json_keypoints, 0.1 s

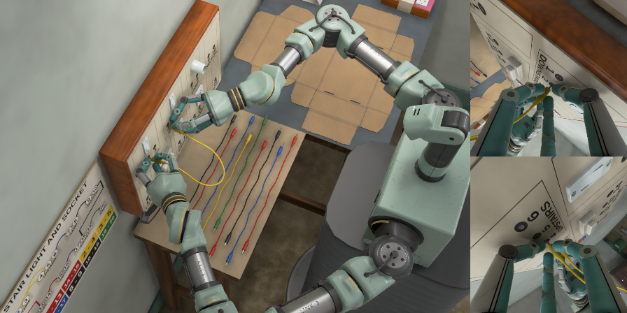R 638 68 353, 71 68 -19, -70 63 -34, 13, tips 0 -15 145, 13 9 144, -12 6 144. L 636 191 354, 71 -63 -32, 71 59 38, 13, tips 0 15 145, 13 -8 145, -11 -7 145. Base. Camera 155 766 1660, 20 -45 -87, -91 -41 0
{"right": {"points": [552.7, -13.8, 375.6, 649.3, 57.4, 359.0, 626.4, 78.2, 347.7], "thumb": [0.0, -14.5, 145.0], "index": [13.1, 8.5, 144.4], "middle": [-11.6, 6.4, 144.0]}, "left": {"points": [551.7, 266.3, 392.6, 648.2, 200.5, 360.3, 624.6, 180.7, 347.5], "thumb": [0.0, 14.9, 145.4], "index": [13.3, -7.9, 145.4], "middle": [-11.4, -7.3, 144.6]}, "base": [0.0, 0.0, 0.000]}

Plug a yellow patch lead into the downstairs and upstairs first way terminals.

{"right": {"points": [545.1, -5.9, 374.3, 647.7, 57.0, 358.0, 623.5, 82.3, 345.6], "thumb": [0.0, -21.0, 148.0], "index": [12.5, 8.2, 144.3], "middle": [-12.0, 6.1, 144.0]}, "left": {"points": [542.5, 257.7, 389.0, 645.3, 200.4, 359.0, 620.6, 176.3, 343.9], "thumb": [0.0, 21.0, 148.0], "index": [13.0, -8.3, 145.3], "middle": [-10.8, -7.2, 144.5]}, "base": [0.2, 0.0, 0.000]}
